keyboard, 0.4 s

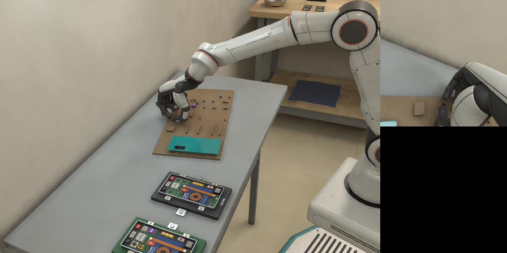R -100 696 1048, -6 100 -7, -75 0 66, 4, tips 24 48 154, 25 85 156, 9 62 103, -14 58 92, -30 56 83. Base. Camera 706, -3 57 82, 100 5 0

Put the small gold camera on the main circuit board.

> f2 x2 thumb 0 2 -1 index 0 -1 0 middle 0 0 -2 ring 1 0 -2 little 0 0 -1
